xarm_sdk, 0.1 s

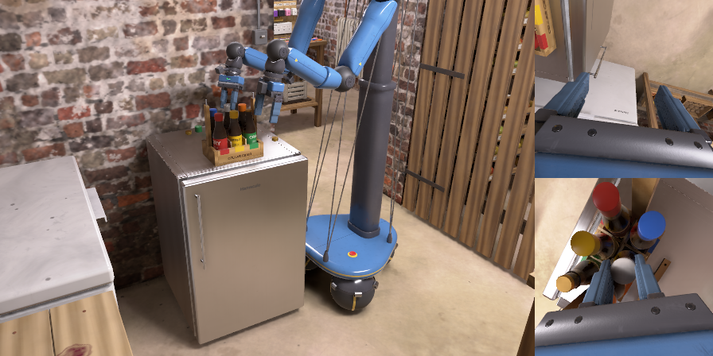R 601 -111 1057, 32 22 -92, 58 -81 1, 33. L 620 215 1111, 23 0 -97, 0 100 0, 94. Base. Camera 1426 1537 1626, -47 -77 -44, -85 53 -1
right.set_servo_cartesian([601.2, -110.9, 1057.2, 179.6, -22.8, 35.6])
right.set_gripper_position(295)
left.set_servo_cartesian([619.9, 215.0, 1110.8, -179.9, 13.2, 179.8])
left.set_gripper_position(850)
base.move(0.0, 0.0, 0.0)

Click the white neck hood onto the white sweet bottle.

right.set_servo_cartesian([602.4, -110.5, 1055.8, 179.6, -22.9, 35.6])
right.set_gripper_position(0)
left.set_servo_cartesian([620.5, 214.8, 1109.9, -179.9, 13.1, 179.8])
